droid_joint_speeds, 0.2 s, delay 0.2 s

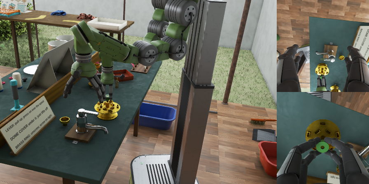R joints -43 10 21 78 125 140 80, 405 104 118, -1 -2 -100, 2 100 -2, 8, tips 19 -13 145, 18 11 145, -18 10 145, -18 -10 145. L joints 30 8 70 41 105 165 -121, 500 437 293, 0 0 -100, 96 -28 0, 126, tips 18 74 147, 18 -74 147, -18 -74 147, -18 74 147. Torso joints 815. Base. Camera 422 1431 796, -12 -89 -43, -99 11 6

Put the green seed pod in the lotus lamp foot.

[0.00, 0.02, -0.06, -0.01, 0.08, -0.11, 0.08, 1.00, 0.000, 0.000, 0.000, 0.000, 0.000, 0.000, 0.000, 0.000, 0.000, 0.000, 0.000, -0.005, 0.00, 0.00, 0.00, 0.00, 0.00, 0.00, 0.00, 0.00, 0.000, 0.000, 0.000, 0.000, 0.000, 0.000, 0.000, 0.000, 0.000, 0.000, 0.000, 0.000, 0.000, 0.000, 0.000, 0.00]
